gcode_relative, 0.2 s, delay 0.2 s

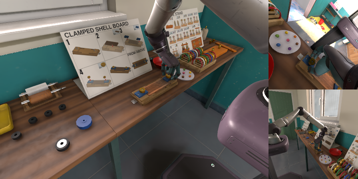R 469 -70 52, 1 1 -100, -97 -25 -1, 37, tips 15 21 124, 24 73 125, 6 73 125, -10 41 64, -22 40 58. Base. Camera 125 452 446, 59 -50 -64, -63 -77 2

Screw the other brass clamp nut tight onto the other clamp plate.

G91 G1 X0.0 Y0.0 Z0.0 A-0.3 B0.0 C24.5 S36.8
M100 (little) -0.4 -1.1 0.8
